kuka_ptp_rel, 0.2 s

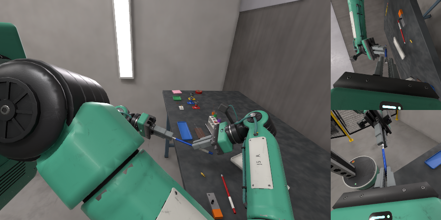R joints -26 48 43 108 -70 98 -76, 360 -494 156, 22 77 -60, 97 -25 3, 7. L joints 44 -10 -73 81 -90 34 -166, 386 -394 164, -24 -95 -18, 48 5 -88, 14. Torso joints 658. Camera -98 -409 517, 89 7 -45, 10 -99 5

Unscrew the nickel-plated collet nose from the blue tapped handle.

R: GRIP(0.0)
L: PTP_REL {A1 -0.01, A2 0.05, A3 -0.03, A4 0.07, A5 -0.04, A6 -0.01, A7 -0.08}
L: GRIP(1.9)
